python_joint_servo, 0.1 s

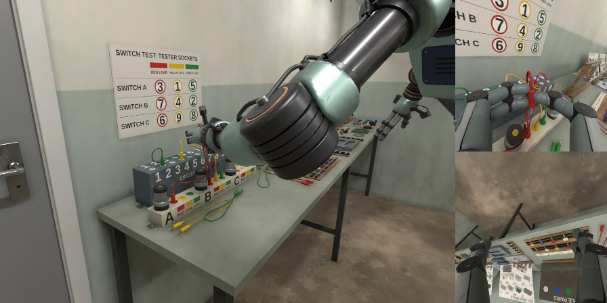R joints -3 11 138 1 -110 -92, 428 -292 223, 42 -15 -89, -6 98 -19, 126, tips 0 -75 146, 12 74 147, -12 74 147. L joints -16 52 101 105 -2 43, 579 426 238, 97 -17 -18, -15 -98 15, 4, tips 0 11 129, 12 -10 131, -12 -10 130. Torso joints 822. Base. Camera -226 696 420, 88 -39 -28, -40 -91 1
right.servo_j([-0.052, 0.187, 2.408, 0.012, -1.921, -1.611])
right.gripper.move(0.126)
right.move_thumb(0.000, -0.075, 0.146)
right.move_index(0.012, 0.074, 0.147)
right.move_middle(-0.012, 0.074, 0.147)
left.servo_j([-0.286, 0.907, 1.762, 1.832, -0.032, 0.759])
left.gripper.move(0.004)
left.move_thumb(0.000, 0.011, 0.129)
left.move_index(0.012, -0.010, 0.131)
left.move_middle(-0.012, -0.010, 0.130)
torso.move(0.822)
base.move(0.000, 0.000, 0.000)

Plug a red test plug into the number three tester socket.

left.servo_j([-0.251, 0.756, 1.751, 1.847, 0.152, 0.542])
left.gripper.move(0.000)
left.move_thumb(0.000, -0.003, 0.120)
left.move_index(0.012, 0.003, 0.122)
left.move_middle(-0.012, 0.001, 0.123)
